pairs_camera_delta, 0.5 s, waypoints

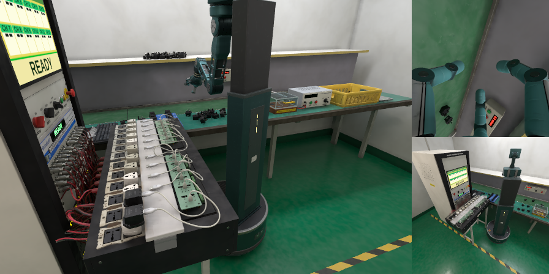R -101 -387 1695, -27 23 94, 2 -97 24, 60, tips 0 -38 153, 33 19 153, -33 19 153. Base. Camera 540, -2 -91 -41

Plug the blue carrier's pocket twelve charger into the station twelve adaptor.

position x=-118 y=+70 z=-54 rotation rx=-30.0 ry=+15.9 rz=+24.2 grip=+1 thumb thumb_x=+0 thumb_y=+0 thumb_z=+0 index index_x=+0 index_y=+1 index_z=+0 middle middle_x=+0 middle_y=+1 middle_z=+0 | base forward=+0 left=+0 turn_left=+0.0
